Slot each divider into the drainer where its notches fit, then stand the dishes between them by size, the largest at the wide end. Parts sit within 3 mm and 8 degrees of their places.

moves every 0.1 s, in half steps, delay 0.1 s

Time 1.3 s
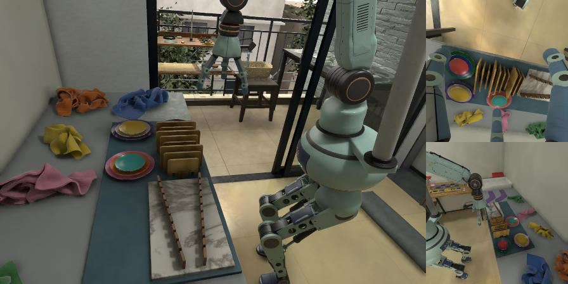C532 R514570452500600500494500400142t500418647i571541647m429541647e594475463

hold
B503502502
B510507509
B519514518
B528521526
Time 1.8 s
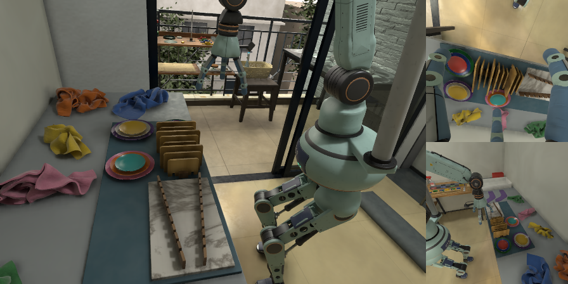C532 R512570448500600499496499400142t500418647i571541647m429541647e593475461

B536528533
B541532538
B544534541
B545535542
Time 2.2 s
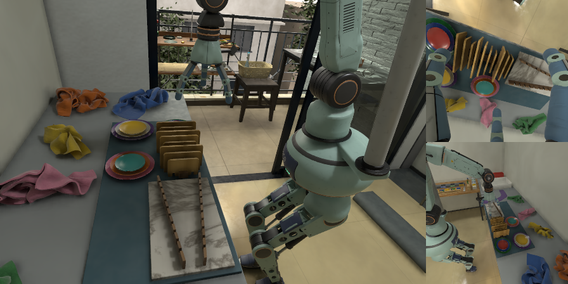C532 R497570426500600500506500400142t500418647i571541647m429541647e578475449

B544534541
B541532539
B536528534
B529522527
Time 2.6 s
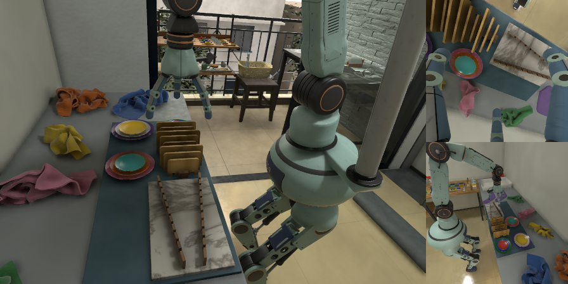C532 R483570398500600500518500402142t500418647i571541647m429541647e560475430

B521516520
B512509511
hold
hold
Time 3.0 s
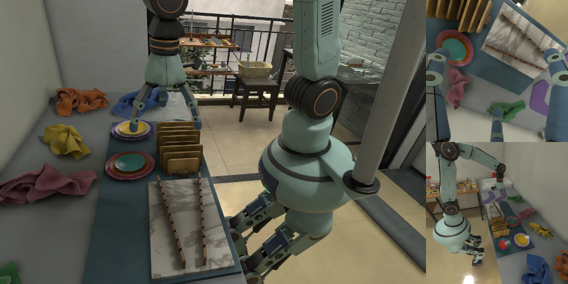C532 R478570385500600500524500403142t500418647i571541647m429541647e552475420

R503506512500516500500t500503500i497498500m503498500 B500500500
R501514520500532500500t500512500i490494500m510494500
R498518522500538500500i490494500m510494500
R502518524500538500500t500510499i491495499m509495499
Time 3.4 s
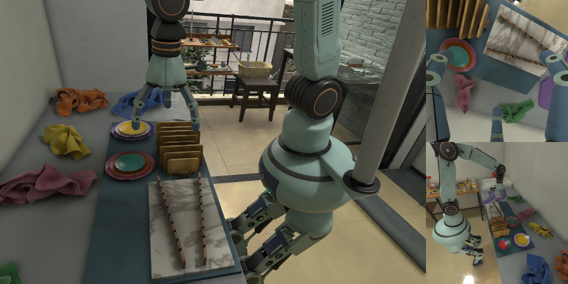C532 R478572388500600500508500400131t500426647i564537647m436537647e552475420

R504516524500538500500t500507499i491495499m509495499
R502518524500538500500t500505500i490495500m510495500
R500518524500538500500t500505500i489494500m511494500
R500518524502540500500t500506500i489494500m511494500
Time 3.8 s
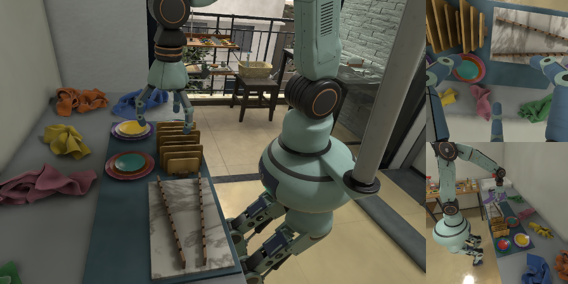C532 R479576393500600499479499402108t500435646i552530647m448530647e552474421

R502518524502540500500t500508500i490494500m510494500
R502518524500538500500t500509500i490494500m510494500
R502516526500538500500t500509500i490494500m510494500
R500516524500538500500t500509500i490494500m510494500
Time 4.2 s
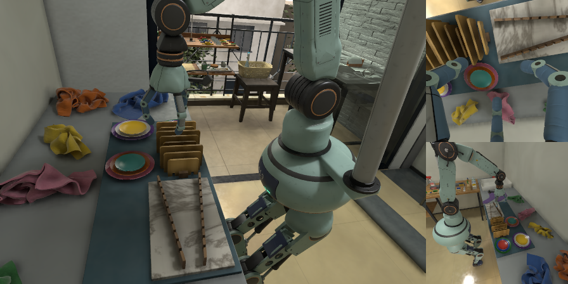C532 R479580398500600500454500411086t500443646i541524647m459524647e551475421

R502518524500538500500t500508500i490494500m510494500
R502518524500538500500t500512500i490494500m510494500
R500516522502538500500t500512500i490494500m510494500
R502516522502538500500t500512500i490494500m510494500
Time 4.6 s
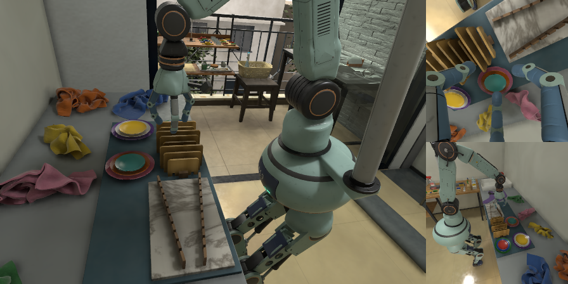C532 R479584404500600500428500431055t500458647i528516647m472516647e551475422

R502516522500538500500t500512500i489494500m511494500
R502514524500538500500t500512500i491495500m509495500
R500514522500538500500t500512500i495497500m505497500
R500514522500538502500t500512500i497498500m503498500
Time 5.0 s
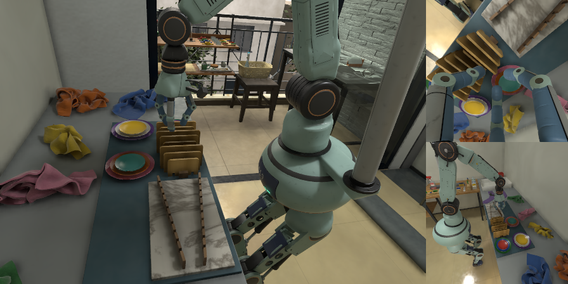C532 R479587409501600500411500455028t500473647i517510647m483510647e550475422

R502514522500540500500t500503499i494497498m506497498
R502514522500540500500t500510495i483490491m517490491
R500514524502538500500t500504499i496497498m504497498
R500514522502538500500t500511496i490494494m510494494
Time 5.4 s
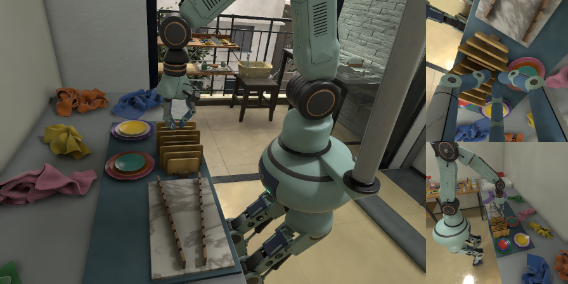C532 R480591414500600500401500483005t500484644i507504643m493504643e549475423

R502514524500538500500t500498503i508505504m492505504
R502514526500538500500t500497503
R502514526500538500500
R502514526500538500500
